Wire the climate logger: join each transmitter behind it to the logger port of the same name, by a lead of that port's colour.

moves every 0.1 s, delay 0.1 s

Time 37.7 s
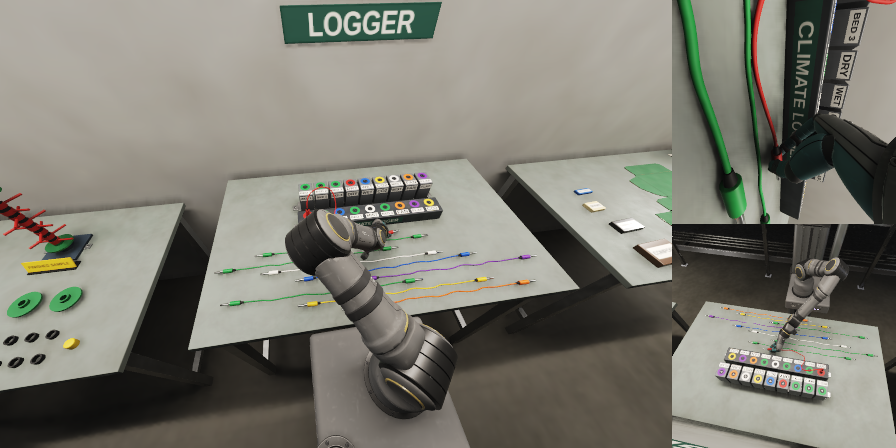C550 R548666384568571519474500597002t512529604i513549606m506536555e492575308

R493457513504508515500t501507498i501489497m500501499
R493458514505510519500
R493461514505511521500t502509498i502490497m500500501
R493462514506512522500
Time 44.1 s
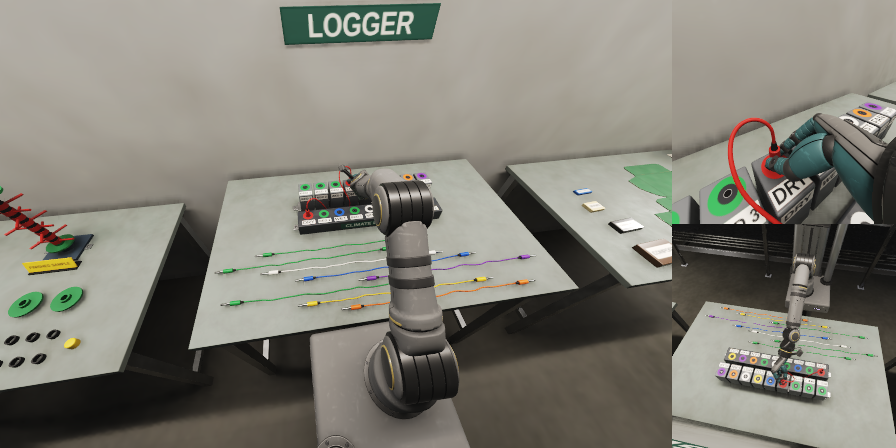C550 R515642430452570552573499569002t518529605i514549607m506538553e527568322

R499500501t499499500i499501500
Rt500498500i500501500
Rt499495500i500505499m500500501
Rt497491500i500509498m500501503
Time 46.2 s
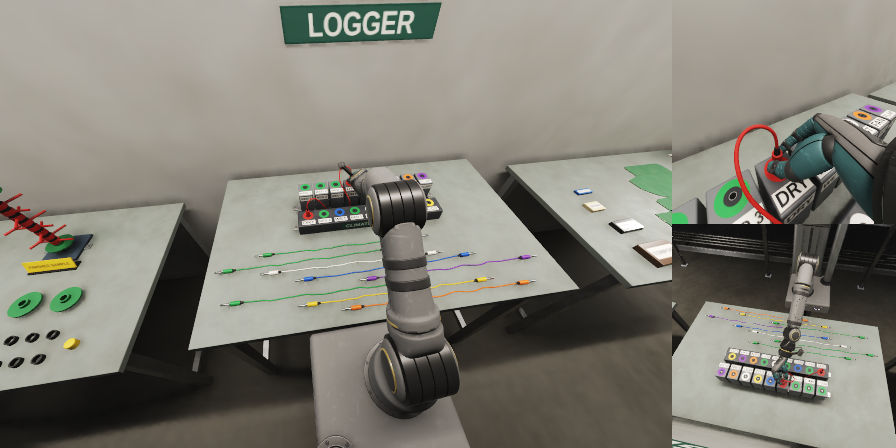C550 R515640429452571551573500569004t513528605i513552606m506537562e524567320

Rt501507498i502490497
Rt502514495i503484494m500500497
Rt502518493i504480492
hold
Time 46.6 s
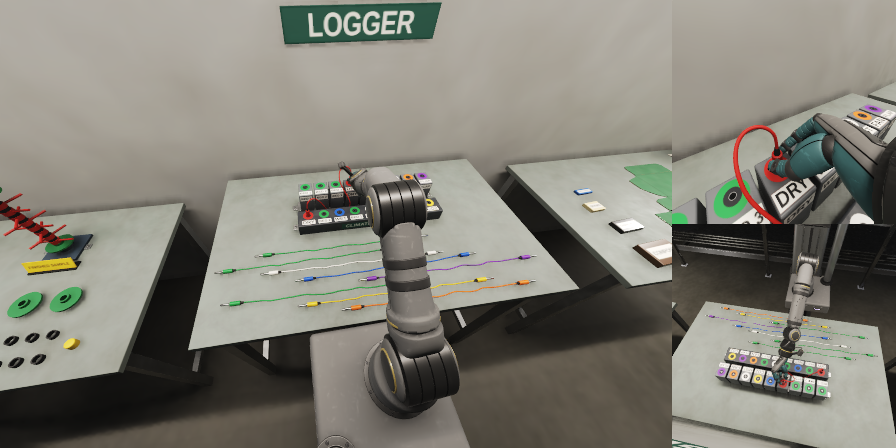C550 R515640429452571551573500569002t513529605i513551606m506537561e524567320

Rt501518493i499481492m500500497
Rt502515494i493485493
Rt502516494i491488495m500500497
Ri495486493
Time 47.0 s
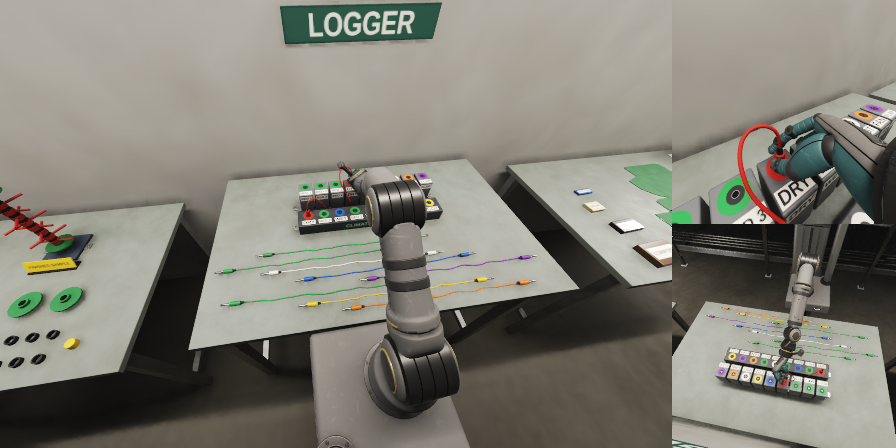C550 R514640429451571551572500569000t511532603i522545605m506537557e524567320

Rt503514495i501483493m500500498
R506502496500501500500i500485493m500500498
R505501498
Rt502515494m500501498
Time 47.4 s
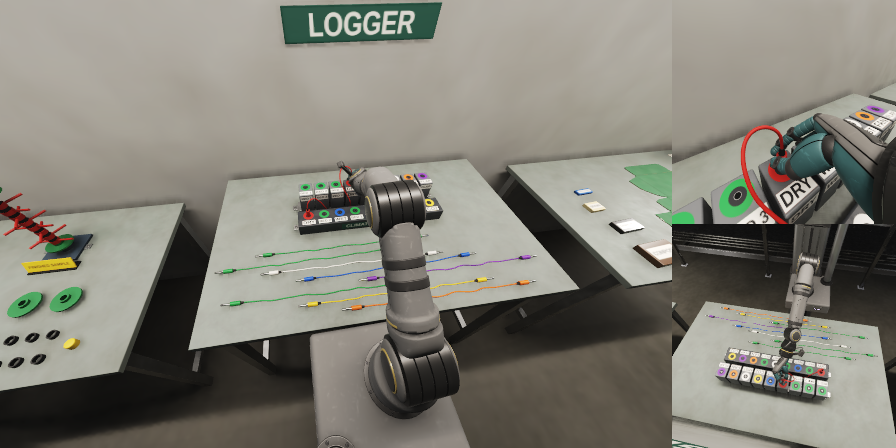C550 R514640430451571551572500569000t513533604i520545605m506537555e524567320

hold
Rt502518492i497482491
R505501498t504529484i499472483
R505502498t505532480i501468478
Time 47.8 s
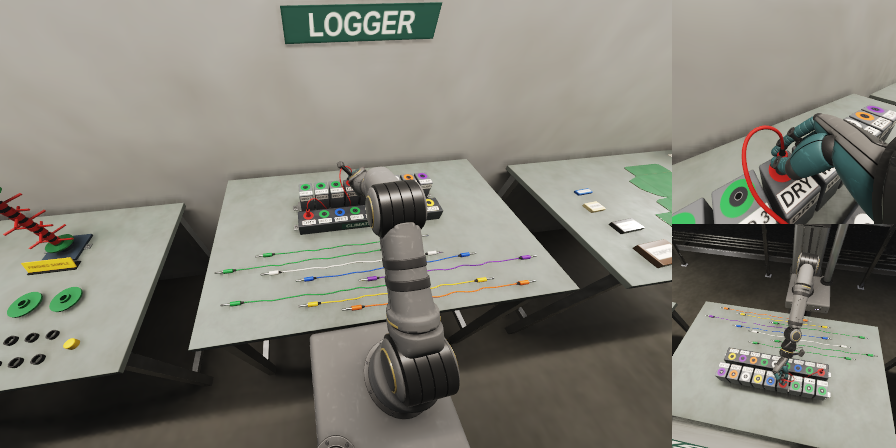C550 R514640430451571552572500569000t513534603i518546605m506538553e525567319

R506503496i504467477
R506504495i505468477
R506506495
R507508495
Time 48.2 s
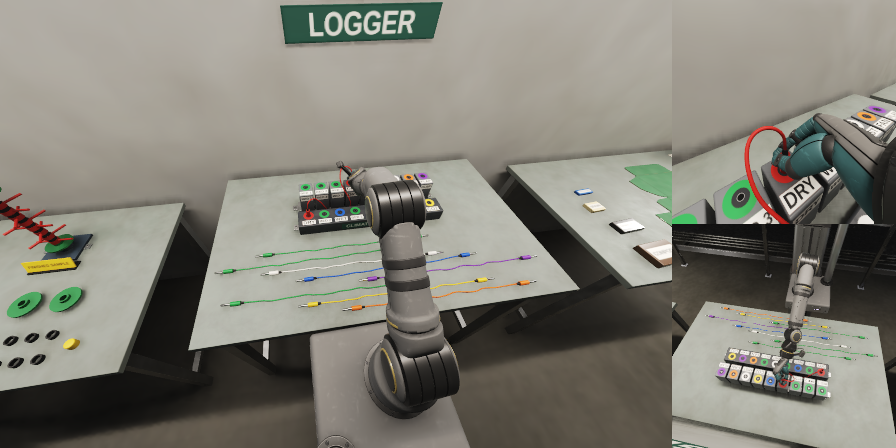C550 R513640430451570552572499569000t513537602i516544604m506538553e525567320

R507510495
R507512495
R507514495
R507515495
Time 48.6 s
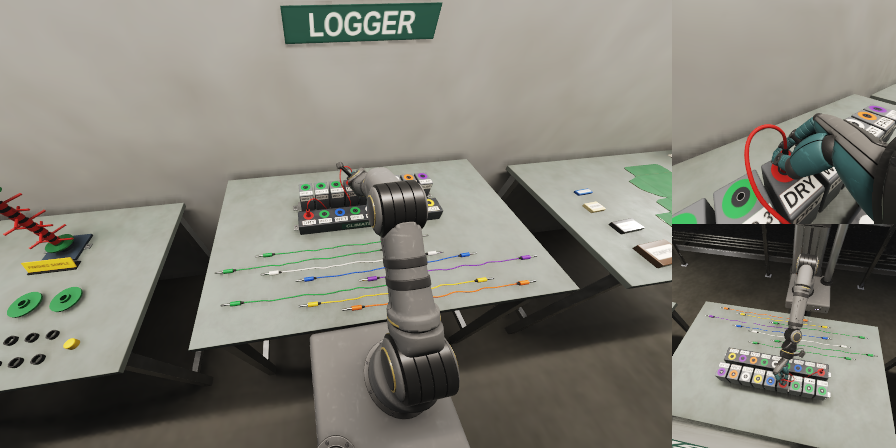C550 R513640430451570552572499569000t514537602i516544604m506538553e526568320

R507515495
Rt502522487i503476485
R508509495t499508497i500491497
R508504495t499499500i500501500
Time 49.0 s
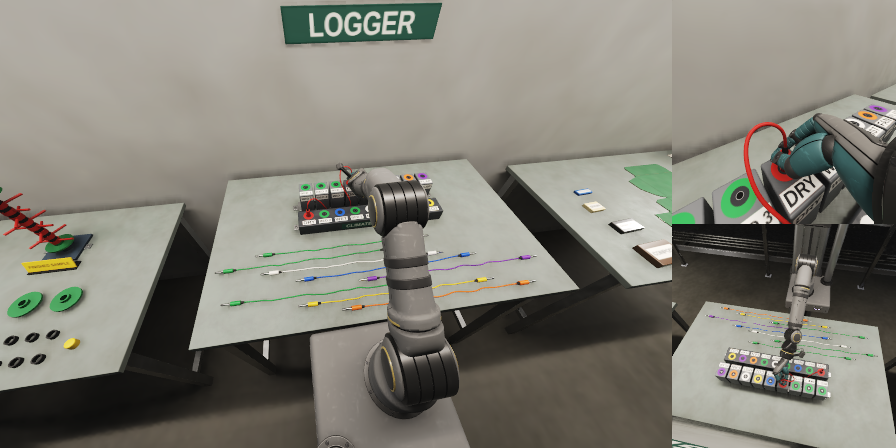C550 R513641431452570552572498569000t517538602i516543604m506538553e526568321

Rt498498500i500501500
R507501496t497498500i500500499
Rt497499500i500499499
Rt496495500i499503499m500500501
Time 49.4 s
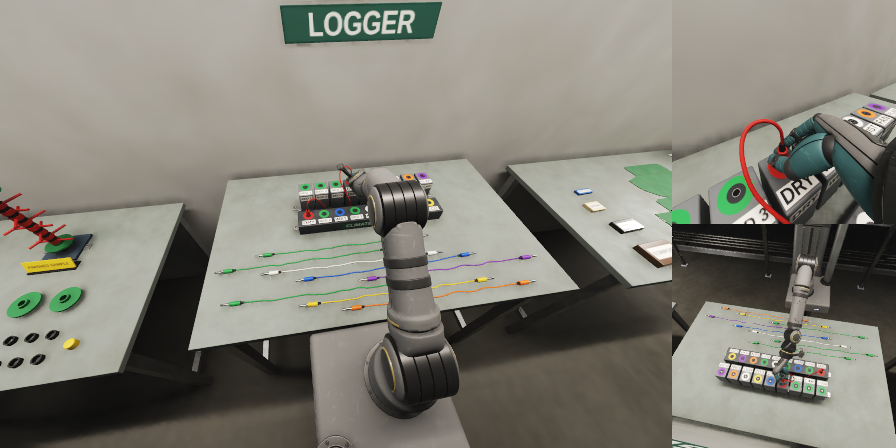C550 R514642430451571551572499569000t517534603i516549605m506538553e526568320

Rt495489501i498508500m500499505
Rt495487501i498509500m500498506
Rt496489501i497508500m500499506
R501499499t499496501i498502500m499500505
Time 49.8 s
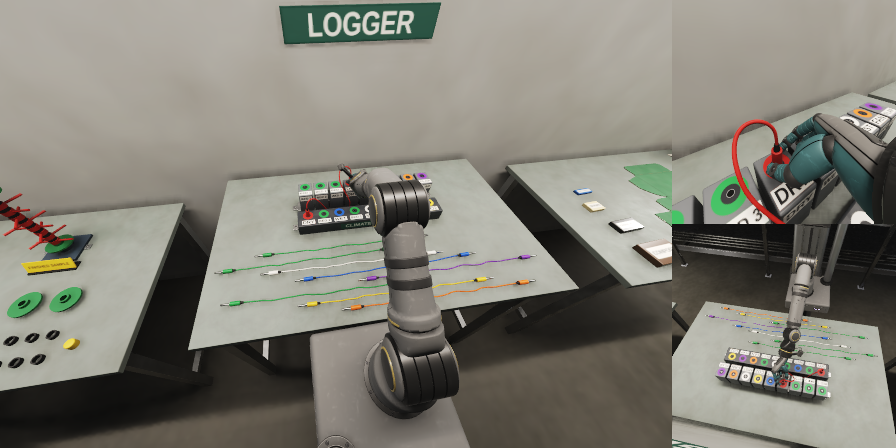C550 R515642429452571552573500569012t512522604i514557605m506536558e526568321

R507494493t501500500i499499500
R514487487t501502500m500500502
R522474479
R525464476499499498500
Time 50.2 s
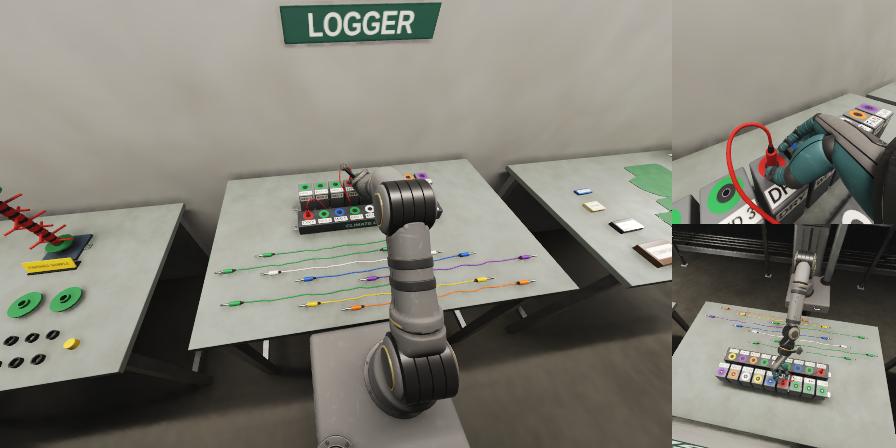C550 R517640427452571552573500568014t512521604i513558605m505536562e528566319

R523462478497497494500
R517465483496495490500
R513468487495493486500
R514471487495491483500
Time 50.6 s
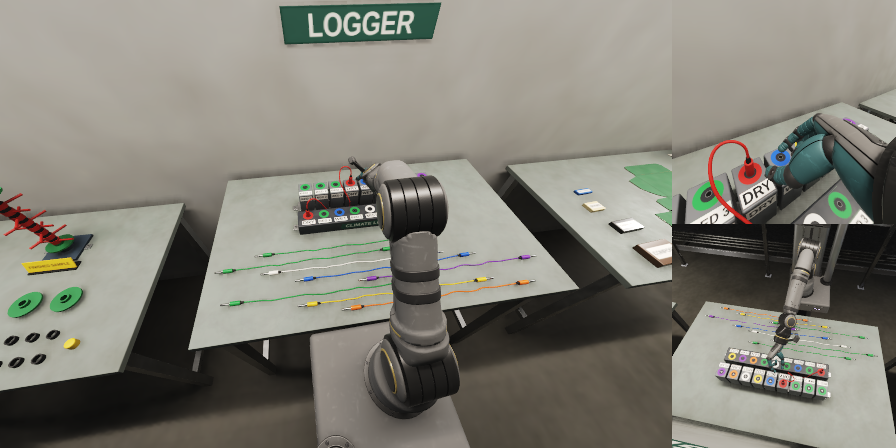C550 R524629420455575548570497571014t512521604i513558605m506536562e526558311

R518475484494490481500
R523483481493490479500
R526491479493490478500
R526500478493490478500
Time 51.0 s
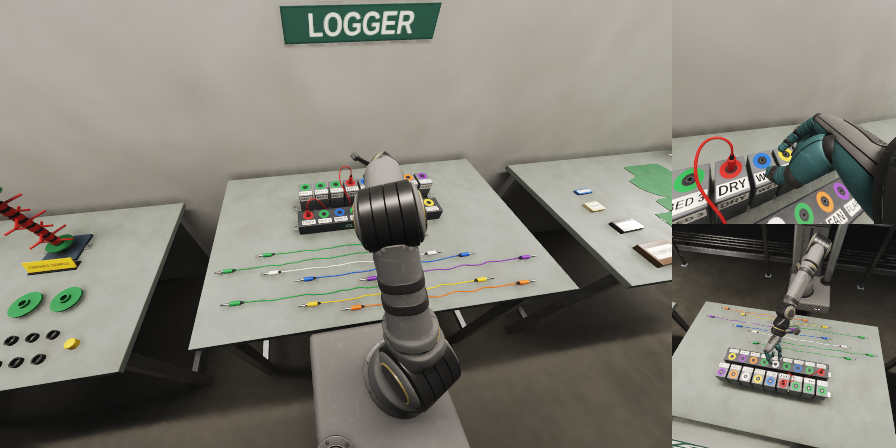C550 R529622415467586538561488579014t512521604i513558605m506536562e518556305

R526505478492490478500
R525509479492489478500
R525512479492489478500
R524514480493489478500
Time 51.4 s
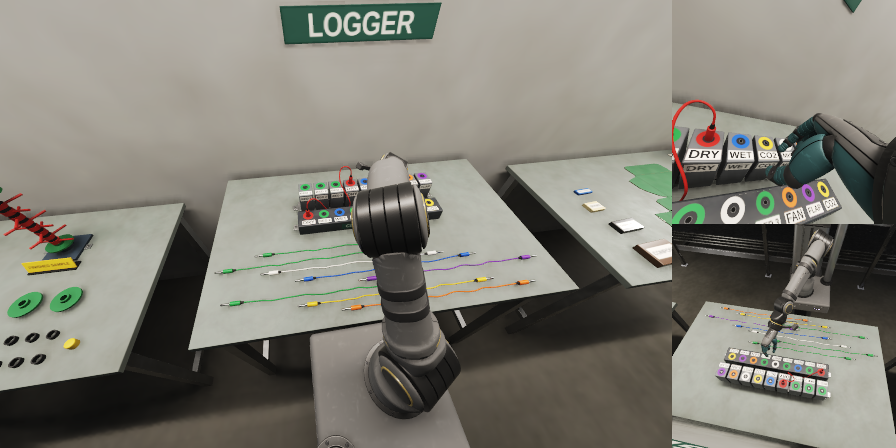C550 R538624408485595528547482586014t512521604i513558605m506536562e517554301

R525514480493489478500
R524515480493489478500
R524515480492489478500
R523516479492490478500
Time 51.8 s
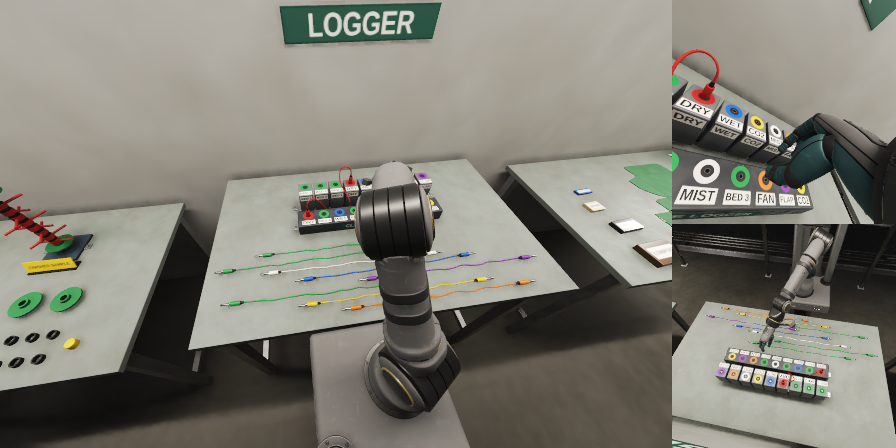C550 R546628401505598520532479592014t512521604i513558605m506536562e518552300

R523517480492490478500
R522518480492490479500
R522519481493489479500
R522521481493489478500
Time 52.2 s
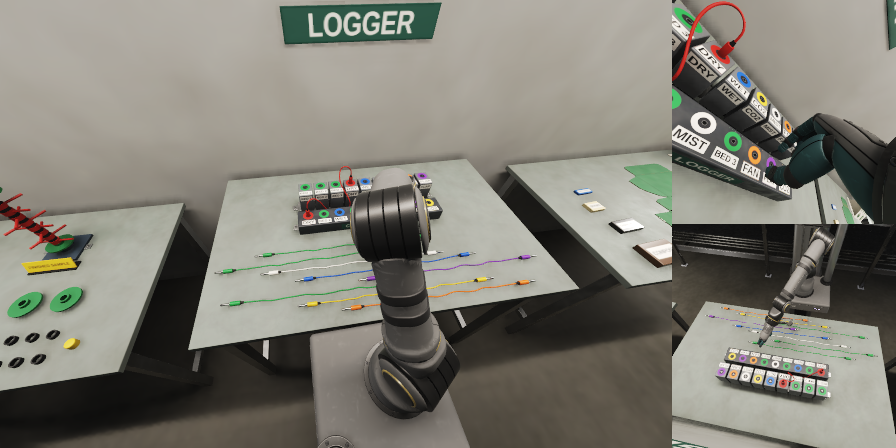C550 R554634394527595514516481597014t512521604i513558605m506536562e516552299

R521523481493489478500
R520524482492489478500
R519525483492489478500
R519526483492489478500
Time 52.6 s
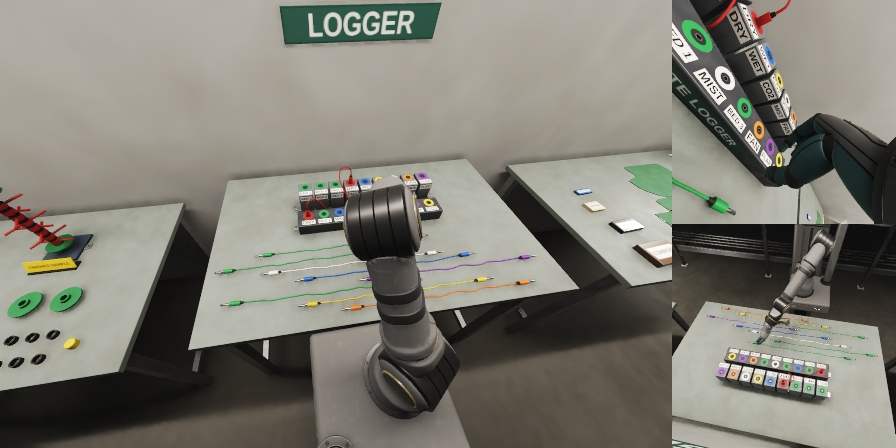C550 R561641388547588511501487599014t512521604i513558605m506536562e514554300

R518528484493490479500
R518531483494491480500
R518532484494492483500e489520519
R516529487496494488500
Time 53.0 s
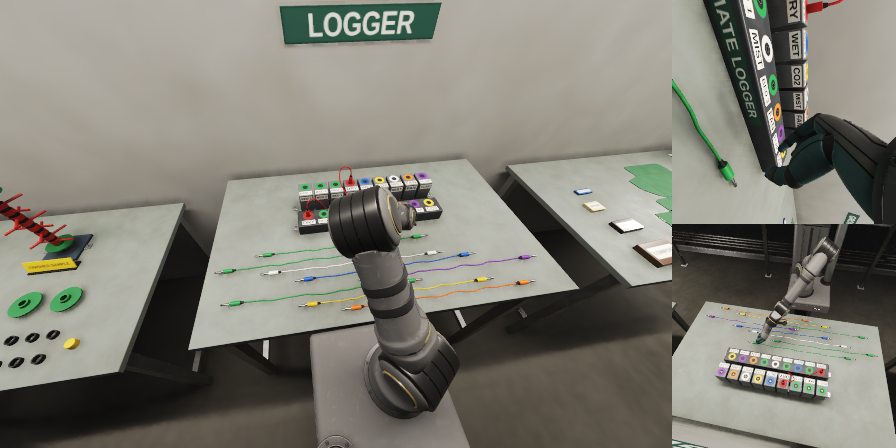C550 R567649383565575511488496599014t512521604i513558605m506536562e510559305

R513523489
R507515494
hold
hold
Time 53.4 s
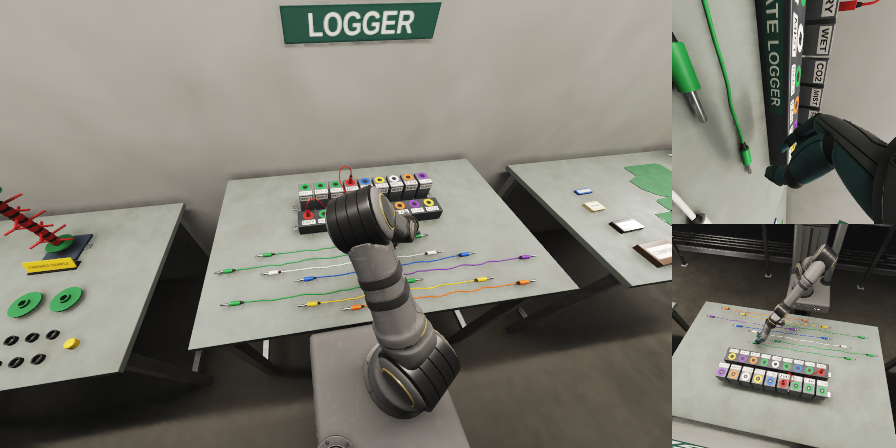C550 R571656380570570512484500599014t512521604i513558605m506536562e509563310

hold
R501500500
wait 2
R504508501500501500500
R506516502
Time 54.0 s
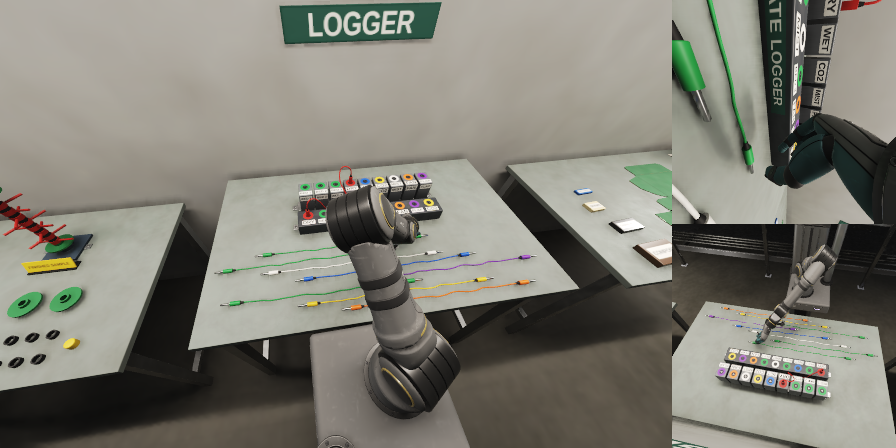C550 R571656380570570512484500599014t512521604i513558605m506536562e509563310

R508525503500502500500
R508530503500502500500
R506528502
R504524501
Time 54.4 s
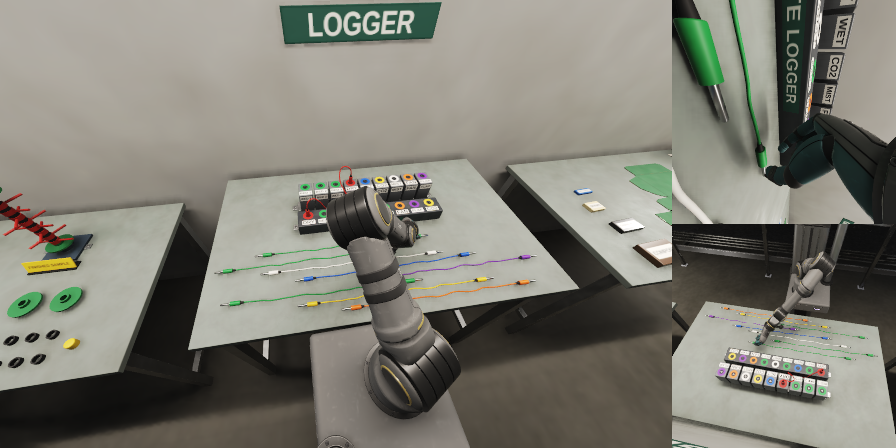C550 R573664380570570510486500599014t512521604i513558605m506536562e509568315

R502515500
hold
R500503500500500501500
Rt500502500i500498500
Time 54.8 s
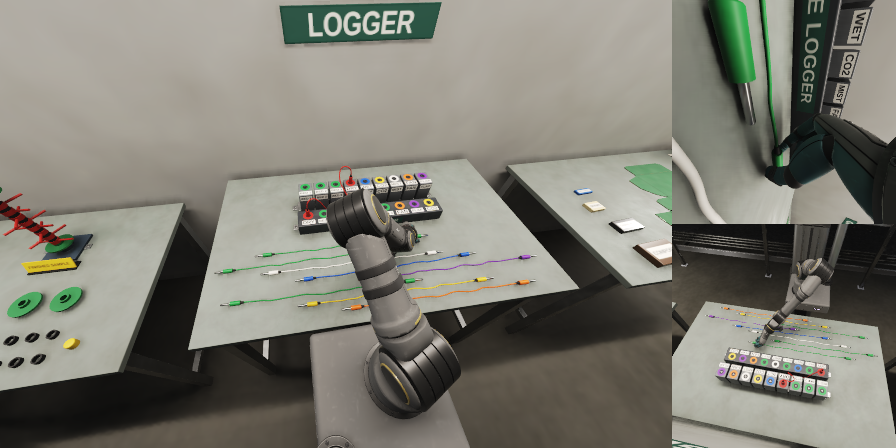C550 R574669380570570510486500599014t512521604i513558605m506536562e509573319

Rt501504500i500496500
hold
Rt501505500i501495500
R501501500i501495500
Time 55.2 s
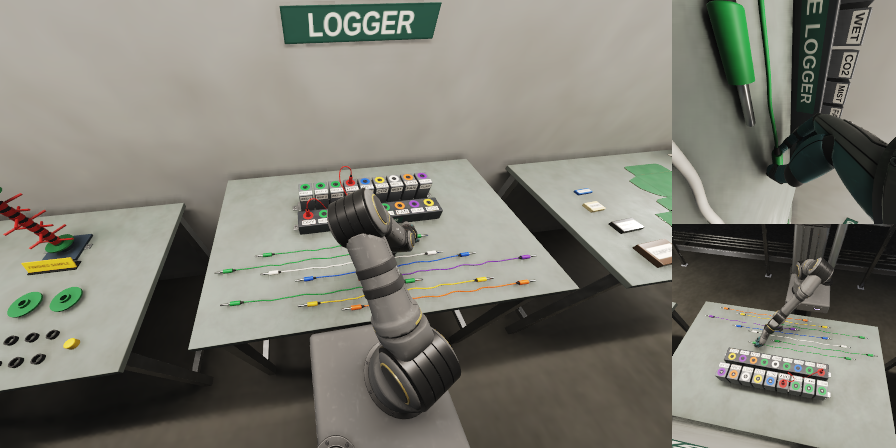C550 R574669380570571510486500599010t512524604i512556605m506536562e509573319

Rt501504500i501494500
Rt501504500i501493500
Rt501504500i501493499
Rt500504500i501491499
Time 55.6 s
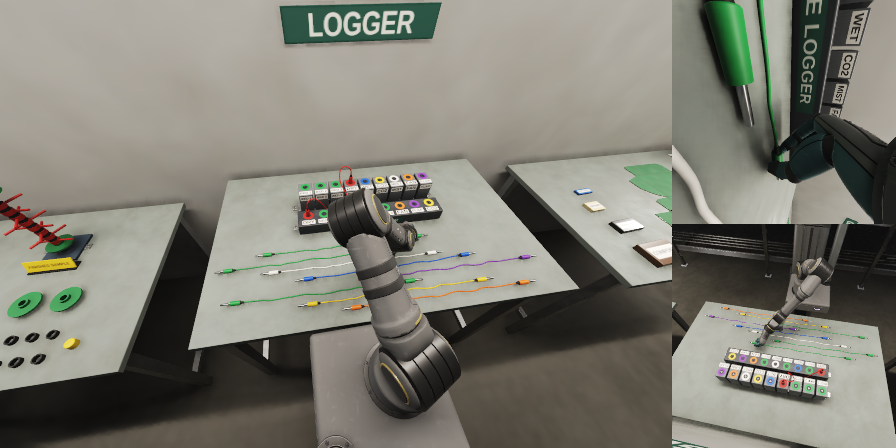C550 R574668381570571510486499599004t512528605i513553606m506536562e509572319

Rt500502499i501493498
Rt501507497i502489496m500500499
Rt502513495i503484494m500500497
Rt502514495
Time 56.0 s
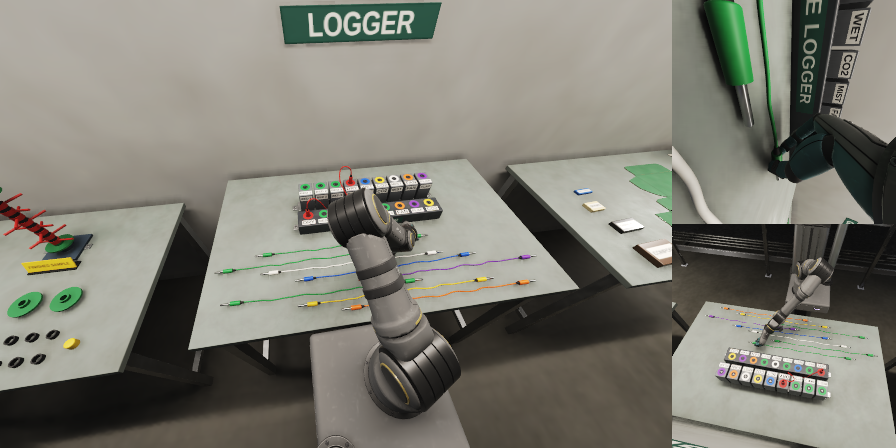C550 R574668381570571510486499599002t512529604i513551606m506536562e509572319

Rm500500497
Rm500500497
hold
Rm500500497
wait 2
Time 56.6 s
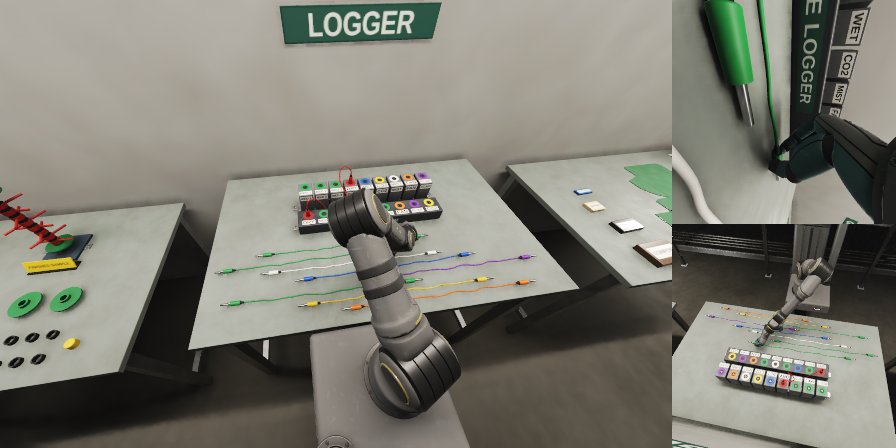C550 R574668381570571510486499599002t513530604i513551606m506537556e509572319

R499493500m500500498
R496484502
R491471504501502504500
R488463506503505509500t501509497i501489496m500501498
R487460506505508515500t501505499i501492498m500501499
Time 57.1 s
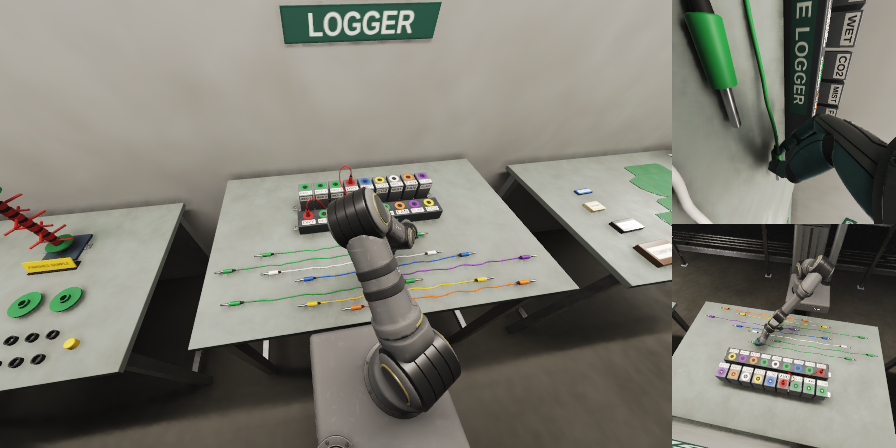C550 R573665381569571510486499599002t513529604i514550606m506537554e509570316

R486463507506509519500m500501500
R486465507507510521500i501493498m500500501
R486467508508510522500t501507498
R485469508508511522500
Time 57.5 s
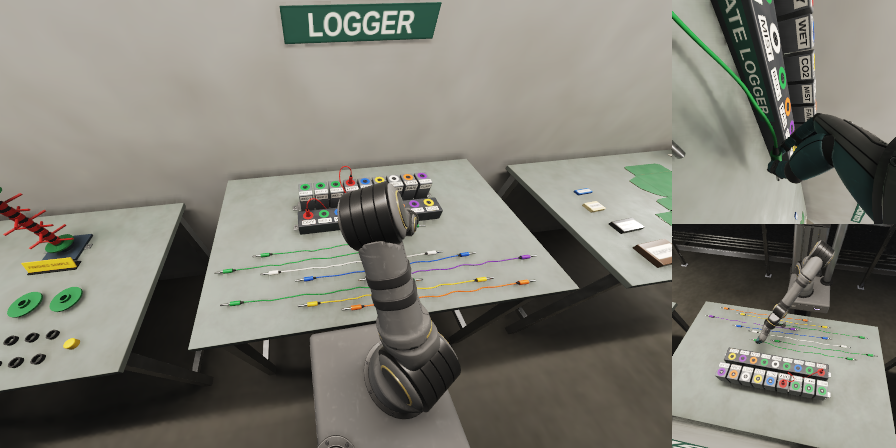C550 R568653383557582509496492600004t513528605i513550606m506538553e514559308

R484470508507511522500
R482471508507511522500
R481471509507510522500
R481472509508510522500
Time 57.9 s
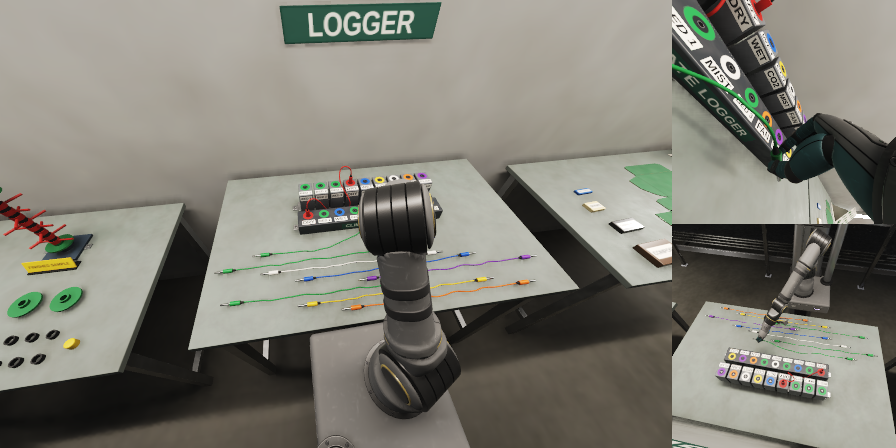C550 R562644385537592511511484598003t513528604i513550606m506538554e519552301

R481473509508510522500
R481474509508511522500
R480475509508511522500
R478476510508511522500
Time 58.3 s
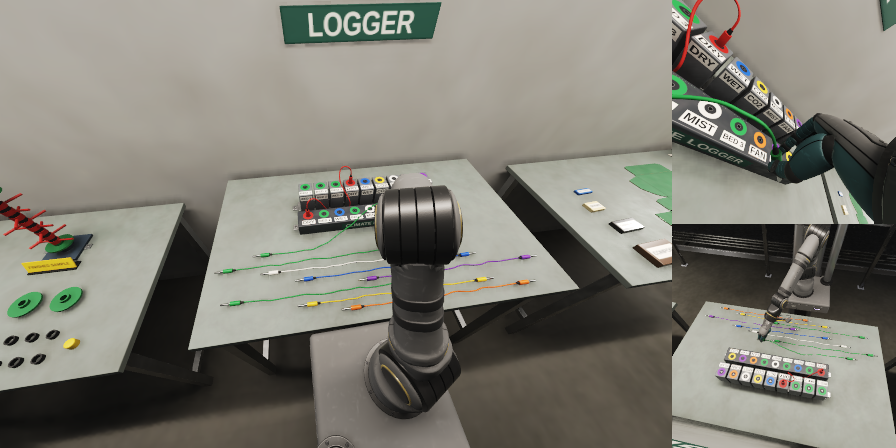C550 R555636388516597516526480594003t513528604i513550606m506538554e523549295

R477478510508511522500
R476480510507510522500
R475483511507510522500
R473486511507510522500
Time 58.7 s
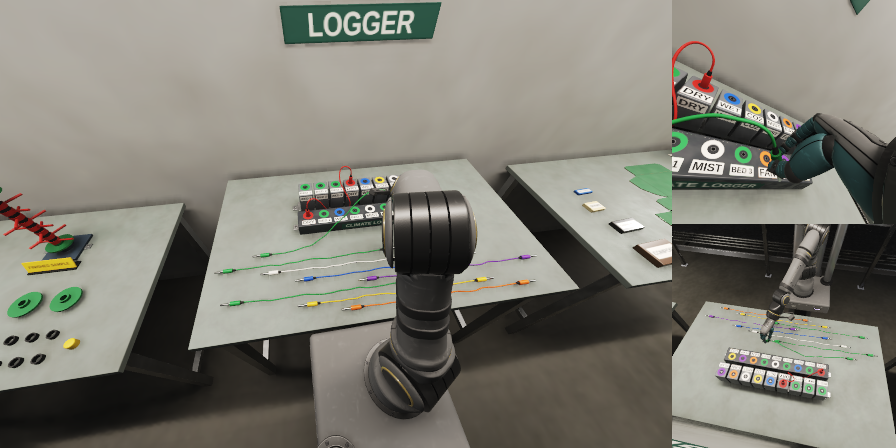C550 R547629392495597524542480589003t513528604i513550606m506538554e524547292

R472490512508511522500
R471493512508511523500
R470497512508511523500
R471502512508511522500
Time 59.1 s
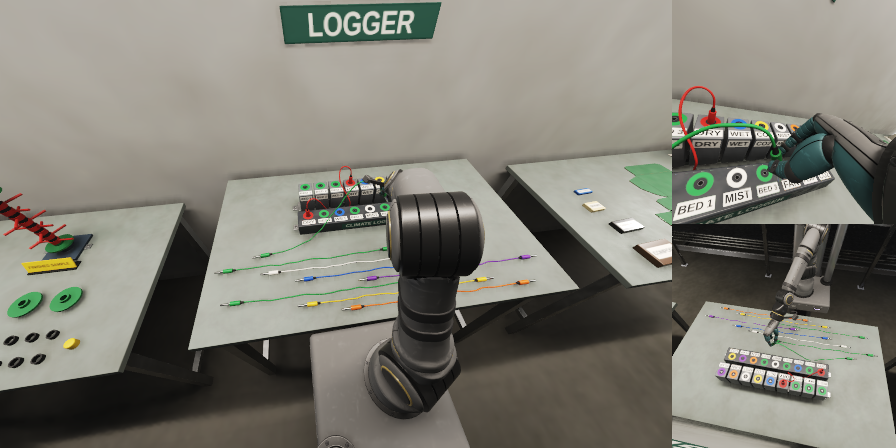C550 R538625396475591534556485582003t513528604i513550606m506538554e525547291

R470506512508510522500
R469511513508510522500
R468516513507510521500
R469524512506507516500
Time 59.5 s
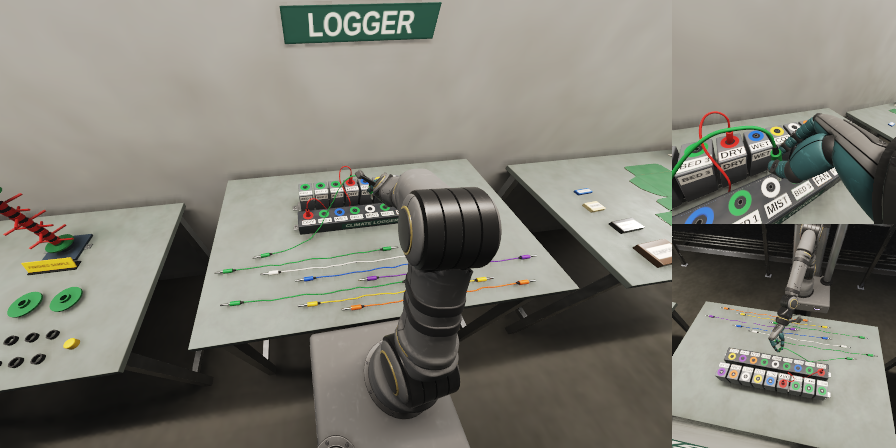C550 R528626400460580545568493573003t513528604i513550606m506538554e530548294

R474532510503504510500
R483532507
R491526504
R496516502501500501500
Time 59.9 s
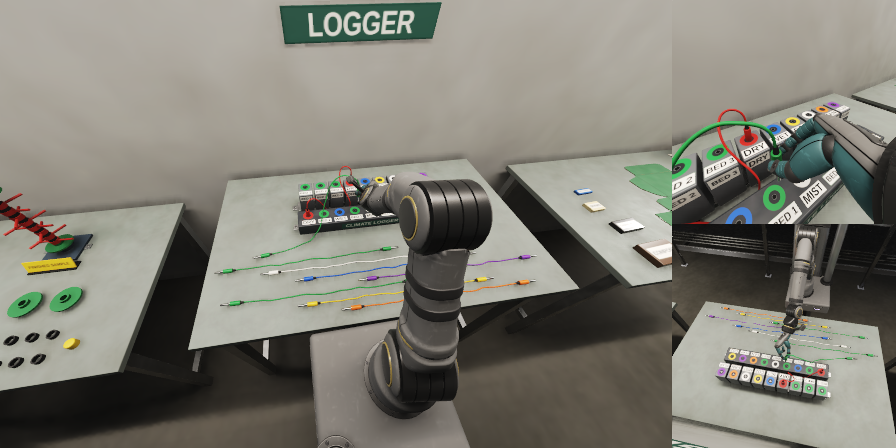C550 R520634403452571551573500569003t513528604i513550606m506538554e532551302

hold
hold
R500501500
hold
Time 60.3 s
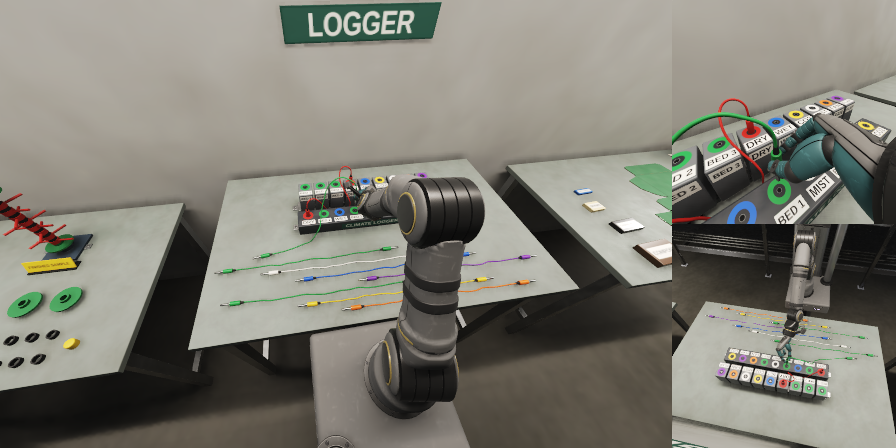C550 R519638404452571552573500569003t513528604i513550606m506538554e533553305

hold
hold
R501507500
R501514500
R501518500
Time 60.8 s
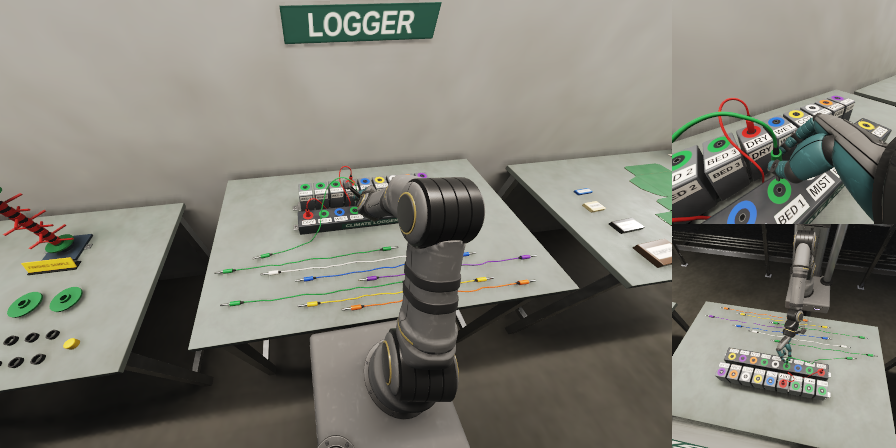C550 R519639404452571552573500569003t513528604i513550606m506538554e533553305

R501517500
R501514500
R500511500
R500509500
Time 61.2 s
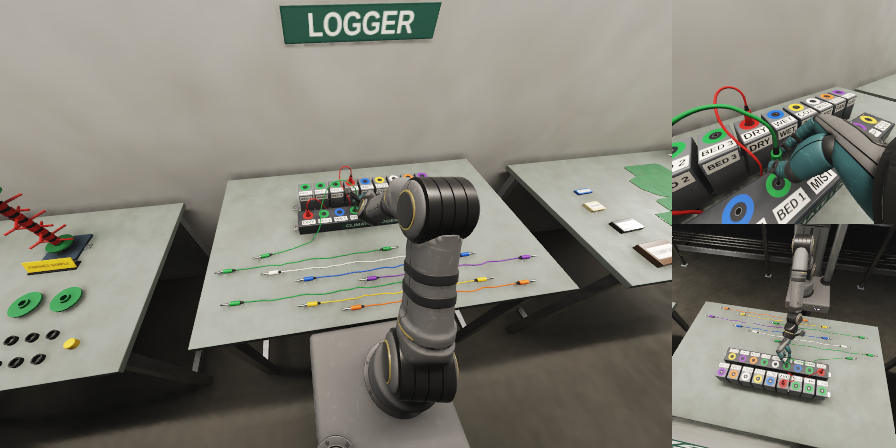C550 R519644404452571552573500569003t513528604i513550606m506538554e534555308

R501508500
hold
R501503500
hold
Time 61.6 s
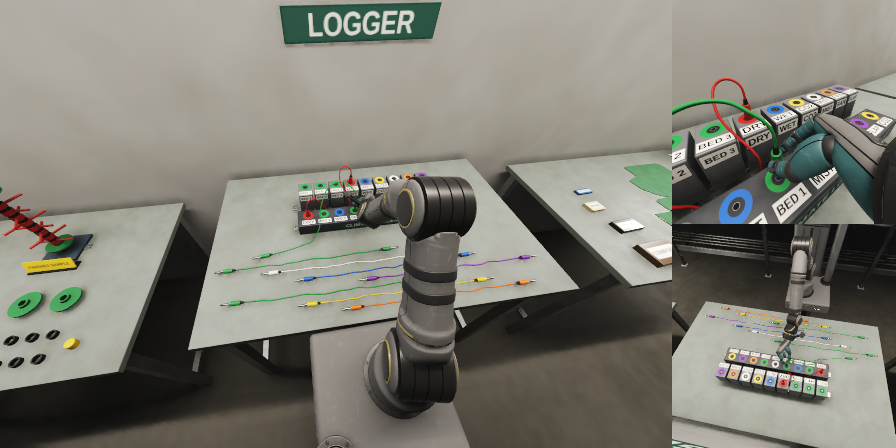C550 R519647404451571552573500569003t513528604i513550606m506538554e534557310

hold
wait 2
R500501500t501512496i502489496m500500501
R500503500t501518493i503482493
R500505500t502520492i504481492m499500500
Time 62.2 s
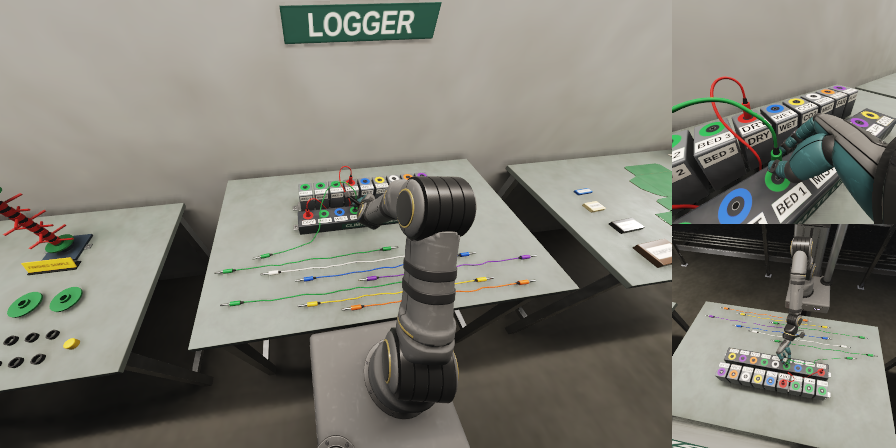C550 R519647404452571552573500569003t513528604i513550606m506537554e534557310

R500507500m500500499
R500509500
R500512499i504480492m500500499
R499514500t502523490i504477489
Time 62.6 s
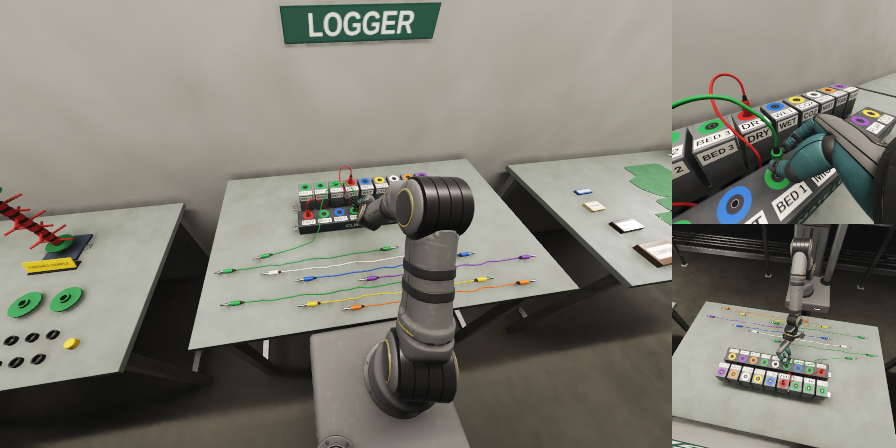C550 R519649404452570552573500569002t513529604i513550606m506537554e535558312

R499515500t503527487i506473486
R499517499499500500500t503530484i506470483
R499518499t504533481i507467480
R499517500t504536478i508464476
